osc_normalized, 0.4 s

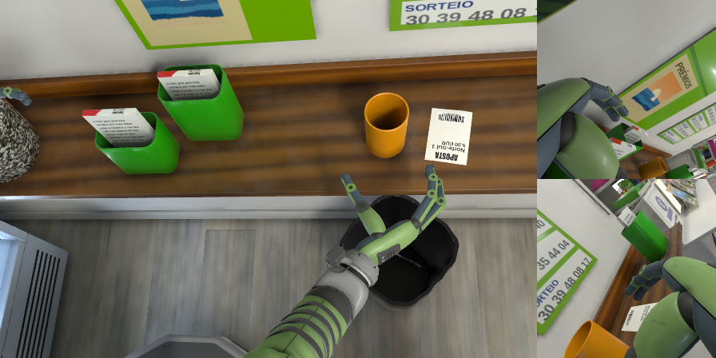R 505 -581 1073, 98 5 -21, 5 -100 0, 118, tips 16 -28 141, 23 110 144, 6 110 144. L 527 22 1235, -11 -99 -10, -99 11 5, 118, tips 15 27 141, 23 -110 144, 6 -110 144. Camera 166 -557 1954, 35 18 -92, 5 -98 -18

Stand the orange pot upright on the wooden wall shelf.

done
